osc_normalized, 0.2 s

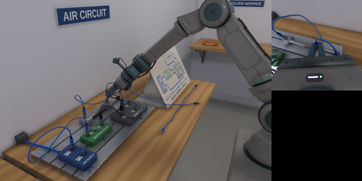R 739 -16 92, 67 24 -71, 34 -94 1, 11. Base. Camera 185 715 516, 44 -80 -41, -87 -49 0

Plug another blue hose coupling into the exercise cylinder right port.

[-0.005, 0.000, -0.034, 0.000, 0.000, 0.000, 0.99, 0.000, 0.000, 0.000]
